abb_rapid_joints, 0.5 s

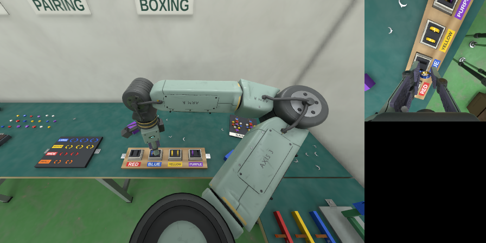R joints 53 109 -70 136 -63 89 -24, 508 108 85, 0 0 -100, -93 -36 0, 23. Torso joints 573. Base. Head 0 45. Camera 238 0 505, 71 0 -71, 0 -100 0
MoveAbsJ [53.1,108.9,-70.1,136.3,-62.6,89.4,-24.4], vmax, fine, tool0;
g_MoveTo 23.2;
Set_torso [573.3];
Set_base [0.0,0.0,0.0];
Set_head [-0.1,45.0];

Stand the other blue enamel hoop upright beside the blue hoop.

MoveAbsJ [54.3,108.2,-72.1,136.3,-64.8,89.0,-5.9], vmax, fine, tool0;
g_MoveTo 21.4;
Set_torso [574.3];
Set_base [-0.2,0.0,0.0];
